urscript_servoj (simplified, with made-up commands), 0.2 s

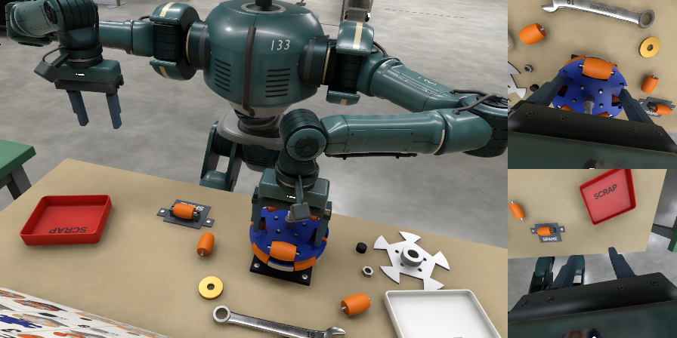R joints 107 68 -81 127 -70 105 -127, 327 -262 1019, 0 -1 -100, 17 -99 0, 58. L joints 93 43 -91 114 -88 90 -110, 409 151 905, 0 0 -100, 0 -100 0, 104. Torso joints 326. Base. Camera 837 174 1369, -78 -17 -61, -25 97 5
right: servoj([1.8604, 1.1832, -1.4158, 2.2247, -1.2192, 1.8375, -2.2143])
right: rq_move(119)
left: servoj([1.6255, 0.7549, -1.5965, 1.9827, -1.5304, 1.5666, -1.9183])
left: rq_move(14)
set_torso([0.326])
set_base([0.000, 0.000, 0.0000])

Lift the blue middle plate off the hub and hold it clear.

left: servoj([1.5985, 0.7561, -1.6113, 1.9869, -1.5632, 1.5433, -1.9157])
